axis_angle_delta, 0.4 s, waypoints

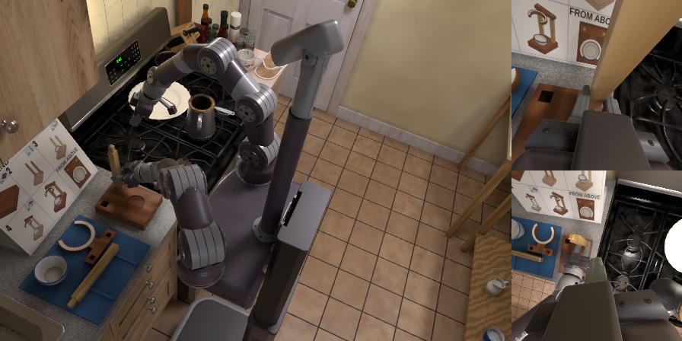R 522 -214 1237, 38 16 -91, 40 -91 1, 0. L 561 -132 1003, 81 2 -58, 6 -100 5, 27. Base. Camera -175 718 2355, 16 -63 -76, -91 -39 13

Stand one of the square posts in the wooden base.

right position: 0.4 0.0 -0.2; rotation: -0.13 0.99 0.00 0.1
left position: 0.5 0.6 -0.1; rotation: -0.57 0.82 0.02 3.4; gripper: 4.6
base: 0.0 0.0 0.0
